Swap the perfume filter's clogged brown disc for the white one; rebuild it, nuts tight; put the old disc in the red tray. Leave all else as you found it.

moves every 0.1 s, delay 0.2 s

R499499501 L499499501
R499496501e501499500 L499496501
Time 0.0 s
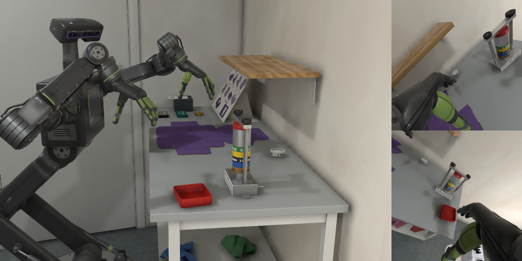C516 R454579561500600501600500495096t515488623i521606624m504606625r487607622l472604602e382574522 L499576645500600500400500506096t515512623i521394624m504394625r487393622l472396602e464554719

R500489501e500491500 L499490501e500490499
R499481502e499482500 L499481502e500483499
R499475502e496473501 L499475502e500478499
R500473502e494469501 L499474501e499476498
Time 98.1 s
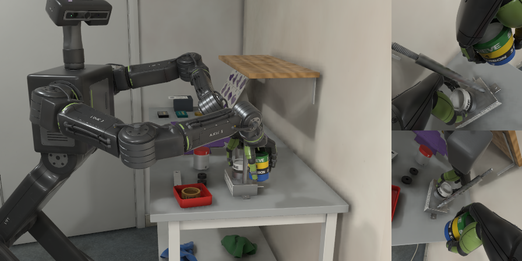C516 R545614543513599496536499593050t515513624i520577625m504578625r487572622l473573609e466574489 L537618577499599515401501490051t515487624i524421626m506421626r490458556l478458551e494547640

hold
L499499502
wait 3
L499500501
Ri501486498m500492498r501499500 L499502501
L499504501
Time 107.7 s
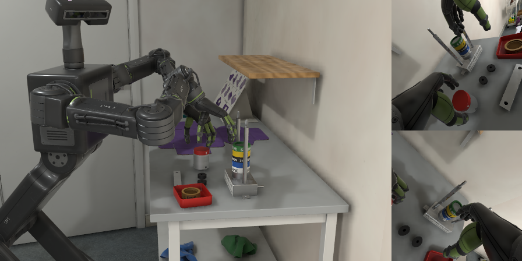C516 R514597574502599488599499511082t515498625i521595626m504595625r488595622l472596606e474566502 L501613621500600500409500542067t515494625i524412626m506412626r490460566l479461559e461548704

R483499451502494501500 L504496501500471499500
R484500451502494501500t499503500 L503497502500473499500
R484499452503494501500t500501500i500499500m500499500 L502500502500480499500
R484499452503494501500t500508500i500495500m500497500 L501505501500489500500e511497489
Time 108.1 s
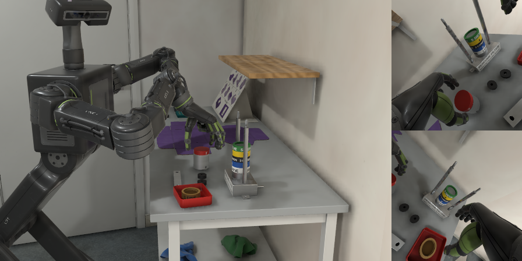C516 R505597555502600491598500519073t516502625i521590626m504590625r488591622l472592608e461568482 L503613622501600500401501510067t515494625i524412626m506412626r490460566l479461559e467547699

R483499452502494501500t500502500i500498500m500499500 L500506500500495500500
R483499452502494501500t500510500i500495500m500498500 L499503500
R484499453502494501500t500497500i500503500m500502500l501498501
R485499455502494500500t500496499
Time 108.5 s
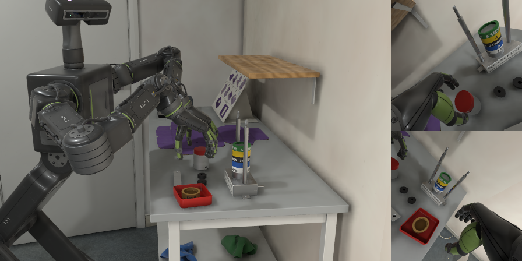C516 R498597534501600496596500529066t515507625i521587626m504588625r488590622l472592608e439569463 L504614622502600500401502489067t515494625i524412626m506412626r490460566l479461559e472545694

R487500461502495500500l500500501
R491499474501496501500
R496499486t500499500
R498499495
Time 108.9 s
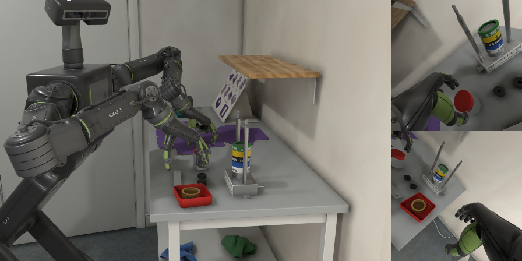C516 R492598515500600500593500537070t515505624i521589626m504590625r488590622l473591609e415567454 L504615622502600500401502489067t515494625i524412626m506412626r490460566l479461559e472546694

R499499500500500500500
hold
hold
hold
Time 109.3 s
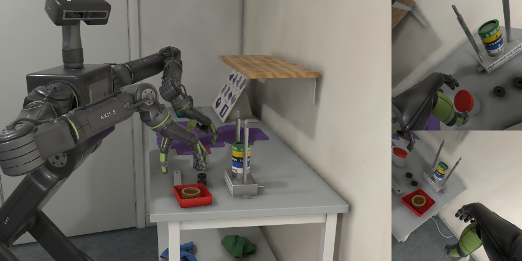C516 R491597511500600500592500539071t515504624i521590626m504590625r488590622l473590609e412566453 L504615622502600500401502489067t515494625i524412626m506412626r490460566l479461559e472546694

hold
R499499502 L499499501
L499499502
hold
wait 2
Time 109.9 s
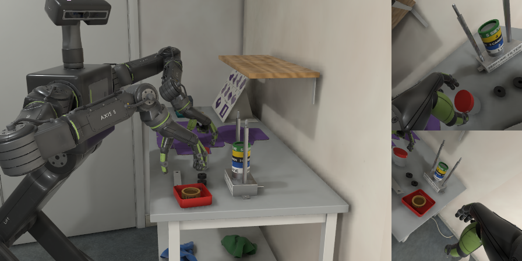C516 R491598511500600500592500539071t515504624i521590626m504590625r488590622l473590609e412566453 L504615622502600500401502489067t515494625i524412626m506412626r490460566l479461559e472546694

L499504500
L499510500501500501500
L498518500
L499522500
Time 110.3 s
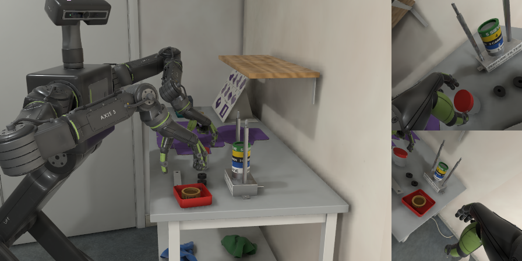C516 R491597511500600500592500539071t515504624i521590626m504590625r488590622l473590609e412566453 L504616622502600500401502489067t515494625i524412626m506412626r490460566l479461559e472546694

L499520501
L499513501t500495500i500504500m500505500
R499499501 L499506501
L499502501i500504500m500505500
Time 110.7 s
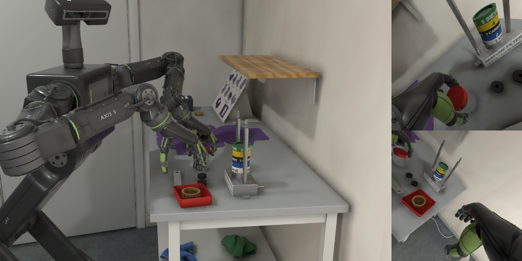C516 R491598511500600500592500539071t515504624i521590626m504590625r488590622l473590609e412566453 L504625622501600501401501489067t515494625i524412626m506412626r490460566l479461559e475551692

Lt500496500i500504500m500505500
Lt500496500i500504500m500505500
Lt500496500i500505500m500501500
L499499500t500501500i500505500
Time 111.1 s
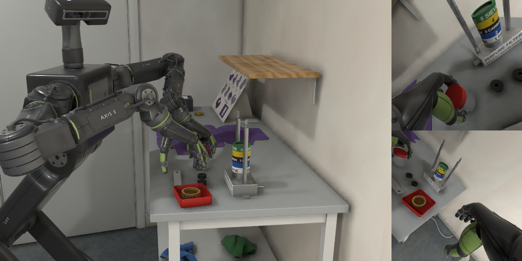C516 R491598511500600500592500539071t515504624i521590626m504590625r488590622l473590609e412566453 L504626622501600501401501489054t515488625i524418626m506419626r490460566l479461559e475552692

R499499500 Lt500497500i500501500m500503499
Lt500488499i499504499m500507498r500500498l500500499
Lt501479497i499508499m500510498r500500497l500500497
Lt502477497i499510499m500511498r500500497l501500497
Lt502477496i499512498m500513497r500500497
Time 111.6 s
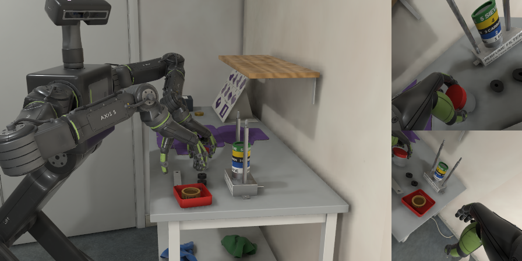C516 R491598511500600500592500539071t515504624i521590626m504590625r488590622l473590609e412566453 L504626622501600501401501489053t515488625i524420625m506420625r490460566l479461559e475552692

Lr500500497l501499498
L499496501l500500498
L499493501i499511499r500500497l500500498
L499490500l500500498e499492500
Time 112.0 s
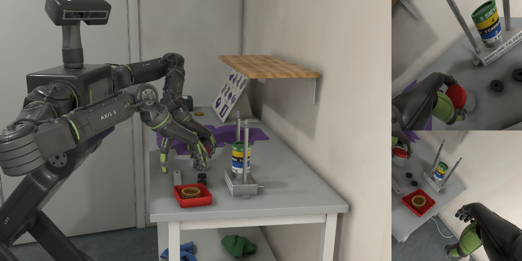C516 R491598511500600500592500539071t515504624i521590626m504590625r488590622l473590609e412566453 L504626622501600501401501489050t515486625i524421625m506421625r490460561l479460555e475552692

L499489500r500499497l500499498
L499492500
hold
Lr500499498l500499499
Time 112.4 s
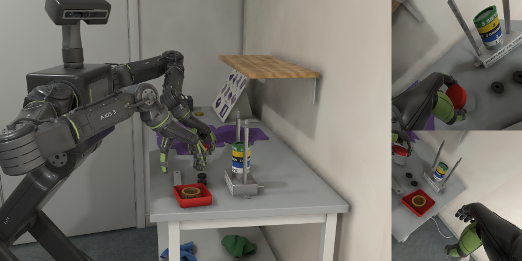C516 R491598511500600500592500539071t515504624i521590626m504590625r488590622l473590609e412566453 L504623622501600501401501489051t516486625i524421625m506421625r490459558l479460553e475550692

hold
L500497500
L500491498r499498499l500499499
L500485494
L501479484
L503475473
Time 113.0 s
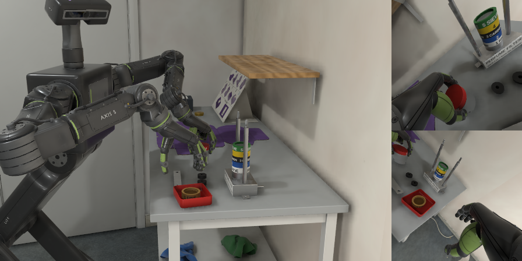C516 R491598511500600500592500539071t515504624i521590626m504590625r488590622l473590609e412566453 L504621622501600501401501489051t516486625i524421625m506421625r490458556l478458551e475549692

L505471465e518479467
L506468461e517478463
L505468460e514478463
L505467460499501500500e511480463
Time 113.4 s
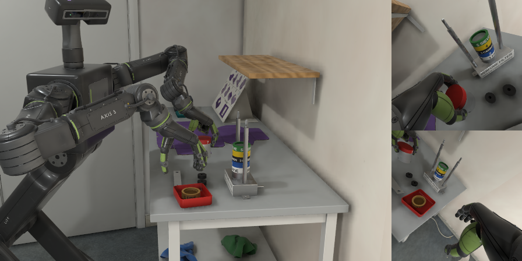C516 R491598511500600500592500539071t515504624i521590626m504590625r488590622l473590609e412566453 L506610609501600501401501489051t516486625i524421625m506421625r489457556l478458551e482540678

L505467461e508481464
L506468462e506482464
L506470464e504485465
L508472467e502487469
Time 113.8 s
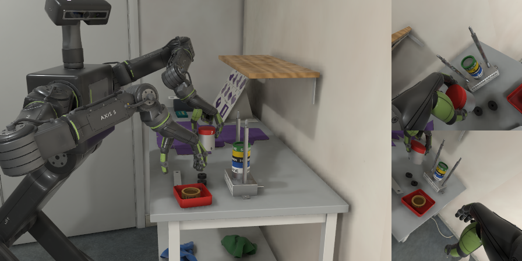C516 R491598511500600500592500539071t515504624i521590626m504590625r488590622l473590609e412566453 L508598593501600501401501490050t516486625i524421625m506421625r489457556l478458551e485533666

L515478476
L525484486
L535492497
L542497503
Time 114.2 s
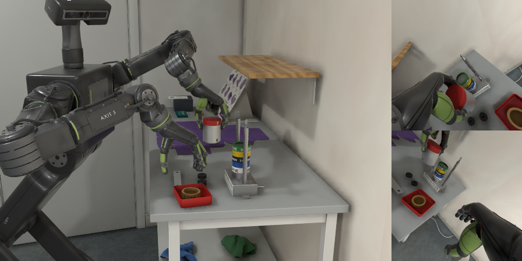C516 R491598511500600500592500539071t515504624i521590626m504590625r488590622l473590609e412566453 L515586578501600501400501490050t516486625i524421625m506421625r489457556l478458551e487528652

L541500506e503507499
L534501505
L521503503
L508506502
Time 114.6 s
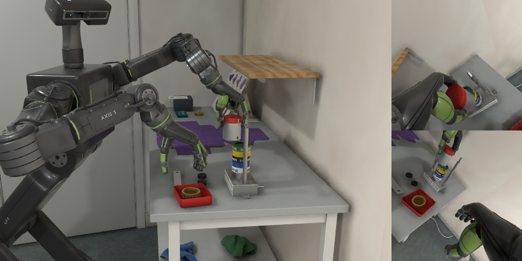C516 R491598511500600500592500539071t515504624i521590626m504590625r488590622l473590609e412566453 L530585578500600501400500490050t516486625i524421625m506421625r489457556l478458551e488530651

L502504502
hold
hold
hold
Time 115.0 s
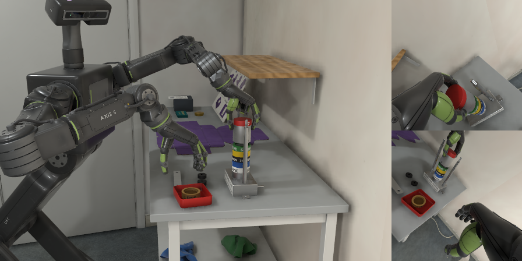C516 R491598511500600500592500539071t515504624i521590626m504590625r488590622l473590609e412566453 L536588578501600501400501490050t516486625i524421625m506421625r489457556l478458551e489533651

L499500502
L499503503500499500500
L500504502
L499504501
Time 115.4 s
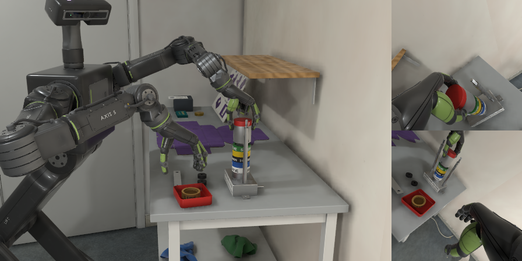C516 R491598511500600500592500539071t515504624i521590626m504590625r488590622l473590609e412566453 L537588579501600500401501490050t516486625i524421625m506421625r489457556l478458551e489533651

L498503500
L498503499
hold
hold
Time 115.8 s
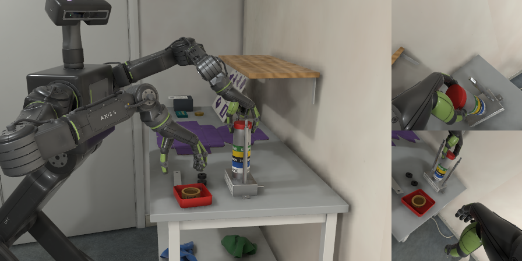C516 R491598511500600500592500539071t515504624i521590626m504590625r488590622l473590609e412566453 L537590579501600501401501489050t516486625i524421625m506421625r489457556l478458551e490534651

hold
L499500501t500488498i499506499m500506499
Lt500501500i500501500m500501500
Lt500502500i500498500m500498500
Lt500503500i500496500m500496500
Lt500506500i500493500m500493500r500501502l500501501
Lt500505500m500494500r501504504l501503503
Lt500503500m500497500r500501505l501501504
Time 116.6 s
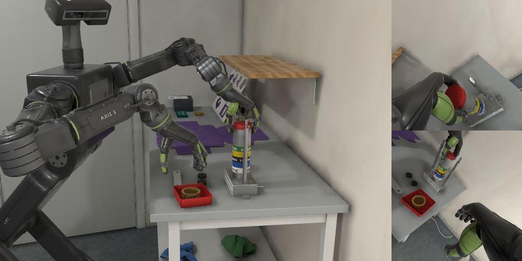C516 R491598511500600500592500539071t515504624i521590626m504590625r488590622l473590609e412566453 L536591578501600501401501489057t515490624i524418625m506418625r489457556l478458551e490534650

Lr500501503l501501506
L499494501r500499505
L499486501l500501504
L499478501l500500502
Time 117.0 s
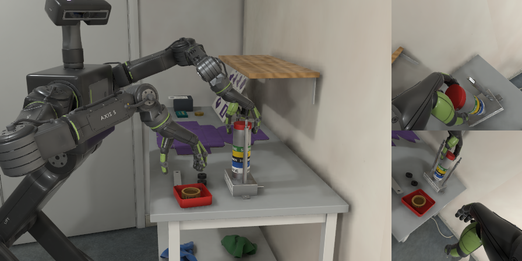C516 R491598511500600500592500539071t515504624i521590626m504590625r488590622l473590609e412566453 L536591578501600501401501489066t515494624i524413625m507413625r490459561l478460556e490534650

L498473502r500500502
L494477501l501500501e495488500
L487488500r500501501e496490500
L475496498r500501501e496492501
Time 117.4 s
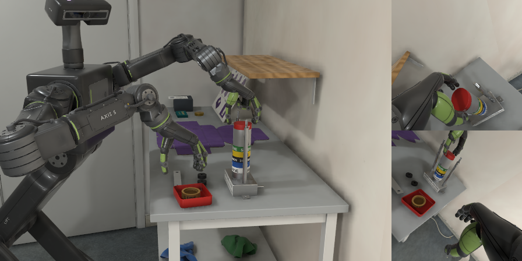C516 R491598511500600500592500539071t515504624i521590626m504590625r488590622l473590609e412566453 L536581578501600500401501489066t515494624i524413625m507413625r490459565l478460559e489531650

L462497497e496492501
L454499498t500488500i500512500m500512500e495491501
L453503499e496492500
L457513502500501500500t500489500i500512500m500512500
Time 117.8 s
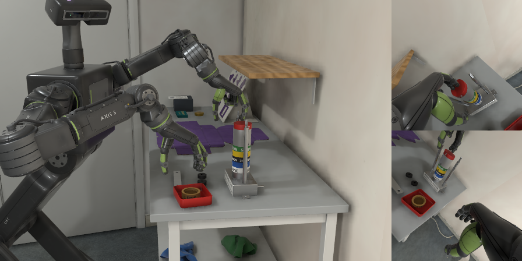C516 R491598511500600500592500539071t515504624i521590626m504590625r488590622l473590609e412566453 L523579577501600500401501489065t515493624i524413625m507414625r490460566l479461560e487527651

L465525506t500497500
L471537511500500500500t500498500
L474541513500500499500t500497500
L475542513t500497499i499502499m500502499e507515498
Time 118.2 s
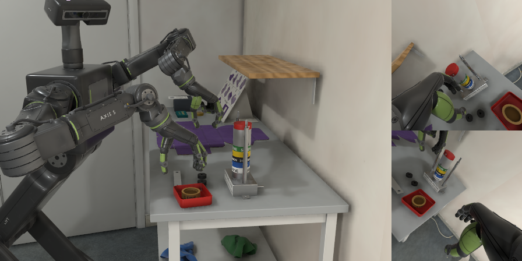C516 R491598511500600500592500539071t515504624i521590626m504590625r488590622l473590609e412566453 L506588578502600500401502490039t515482625i524427626m506428626r490460566l479461560e486526652

L474543513500501500500t500491498i499505499m500505498r500500498l500500498e507516496
L475543513500501499500t500499500i500499500m500499500r499500500l500501500
L475543514i500498501m500498501r500500501
L476542513r500500501l500500501
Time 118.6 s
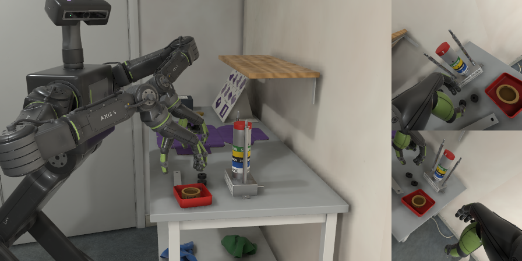C516 R491598511500600500592500539071t515504624i521590626m504590625r488590622l473590609e412566453 L495607584503600500400503491030t515475623i523431625m506431624r490460565l479461559e489533651

L476541513500501499500e508526485
L481535511
L489524506
L495514503
